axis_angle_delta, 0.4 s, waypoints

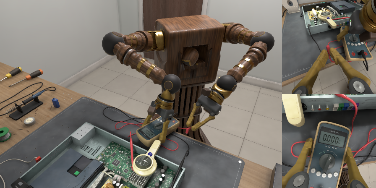R 531 -342 25, 18 -37 -91, -91 -42 -1, 88. L 577 -204 72, 35 -77 -53, -83 -52 21, 6. Camera 1121 -504 644, -80 16 -58, 22 97 -3

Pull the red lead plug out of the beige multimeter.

right position: 0.0 -0.1 -0.9; rotation: -0.91 -0.38 0.16 0.4; gripper: 7.9
left position: 2.5 -2.0 -4.8; rotation: -0.65 -0.35 0.67 4.9; gripper: 2.4
